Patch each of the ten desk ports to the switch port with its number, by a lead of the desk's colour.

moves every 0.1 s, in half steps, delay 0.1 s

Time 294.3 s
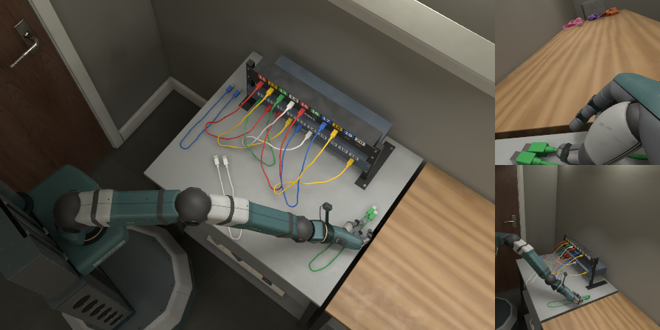C567 R590914368564553555565500424010t514529624i515565626m506544574e462841361

R500514500
R496508504
R493504510
R487502517500498500500
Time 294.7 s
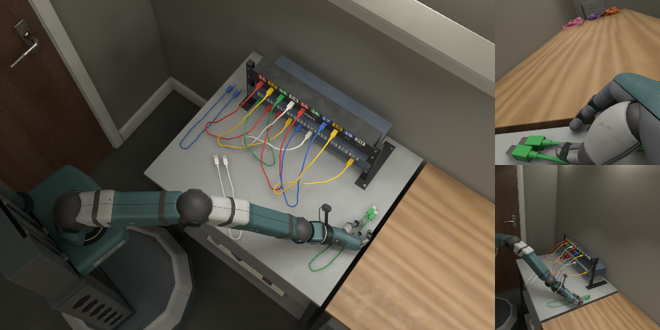C567 R590917368565553555565500424010t516530624i515565626m506544574e462844361

R480502523500496500500
R476502528500496502500
R475502532500496502500
R475502534500496500500
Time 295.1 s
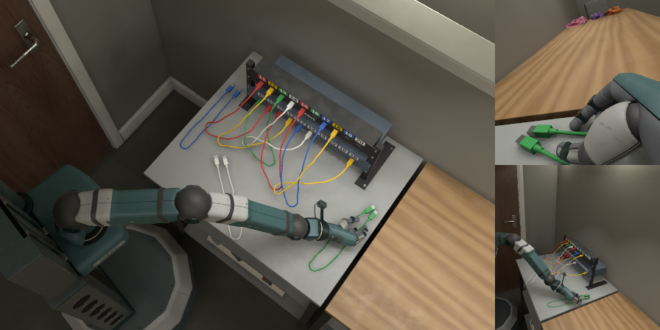C567 R586917372564553556566500425009t516530624i515565626m506544574e462840363

R475502534500496500500t498499501
R478502528500496502500i499499500
R482500523
R493492513500498500500i500498499
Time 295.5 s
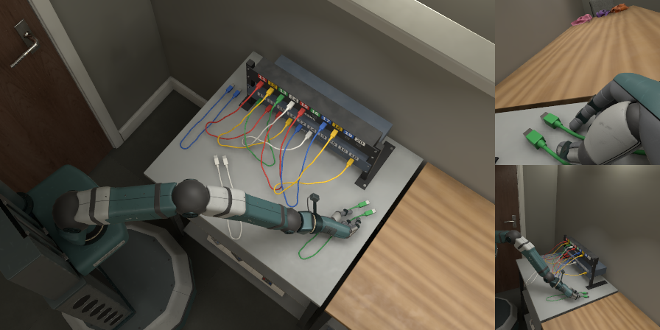C567 R581917379562553558569500427009t516530625i515565626m506544574e460834366

R500480506t498498500
R501472514500498500500t499499500i500500499
R496470528500496500500t501500499i500501500
R485476537500494500500
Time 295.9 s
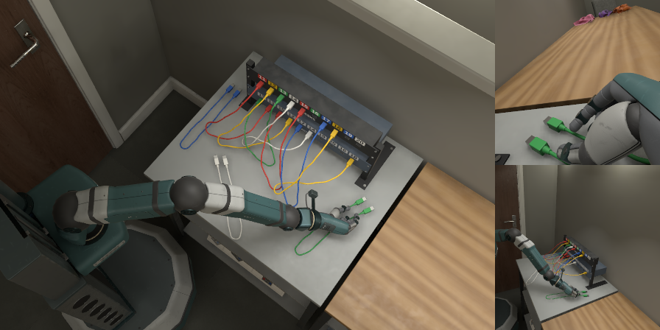C567 R580914381561553559570500428010t514529625i515563625m506544574e460832366

R479482537500494500500i500501501
R482492525
R493498512
hold
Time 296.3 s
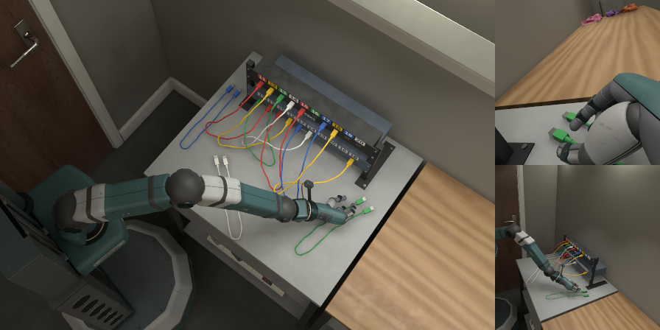C567 R577910388559553561572500431010t515529624i515564626m506544574e458827369

hold
R516506501t500498501i500501500
R530512502
R536520501t500499500
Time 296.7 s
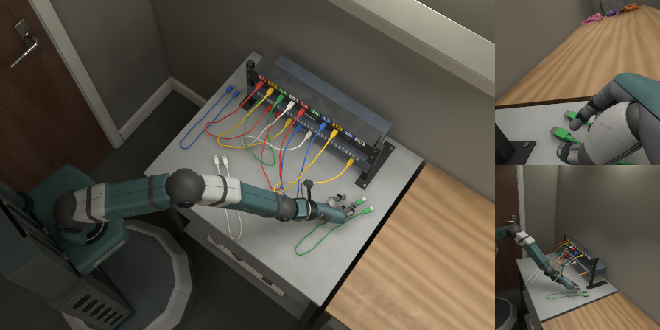C567 R578910388559553561572500431011t515529624i515565626m506544574e458828369

R532522500
R520522500
R508520499
R504512500
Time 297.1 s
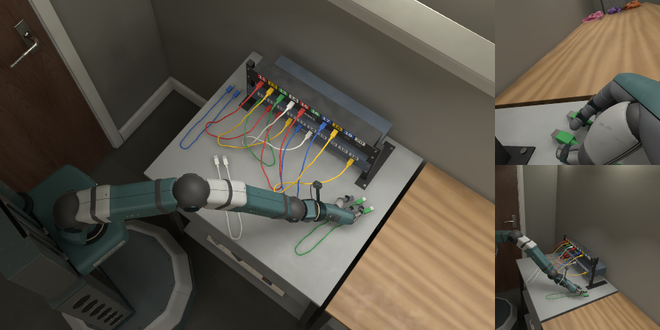C567 R584915389559553561572500431012t515528624i516565626m506544574e461838370

R506506502
R508502503
R508500503
R506504502498500502500
